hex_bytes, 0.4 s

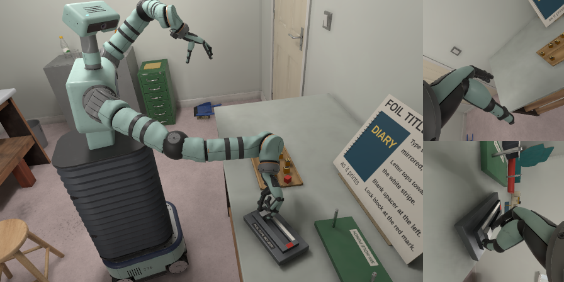R 93 659 578, -51 81 -29, 48 -1 -88, 16, tips 13 20 104, 12 59 106, 5 38 53. L -88 363 1158, 0 100 0, -96 0 -28, 81, tips 13 10 103, 18 -89 104, 3 -90 105. Base. Camera 1554, -6 56 83, 100 10 0

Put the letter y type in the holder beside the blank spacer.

79F79D6B678A828760CF97FE80680C800800800800806837800800800800800800000800800800800800800800800800800800800
